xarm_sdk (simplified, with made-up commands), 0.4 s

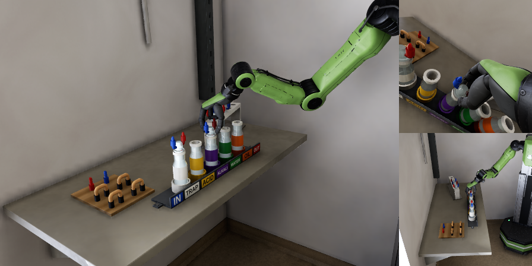R 554 -426 946, 6 1 -100, 52 -85 2, 31, tips 15 24 124, 24 70 126, 6 70 125, -10 40 65. Base. Camera 1038 643 1344, -36 -87 -33, -92 39 -4
arm.set_servo_cartesian([554.4, -426.0, 945.7, 178.9, -3.2, 31.5])
arm.set_gripper_position(274)
arm.move_thumb(15.4, 24.0, 123.8)
arm.move_index(23.7, 70.2, 125.7)
arm.move_middle(6.4, 69.8, 125.1)
arm.move_ring(-10.0, 39.8, 65.1)
base.move(0.0, 0.0, 0.0)

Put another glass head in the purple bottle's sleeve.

arm.set_servo_cartesian([554.5, -426.3, 951.4, 178.9, -3.1, 31.5])
arm.move_thumb(15.6, 24.1, 123.8)
arm.move_index(23.7, 70.0, 125.8)
arm.move_middle(6.6, 69.9, 125.0)
arm.move_ring(-10.0, 39.8, 65.8)
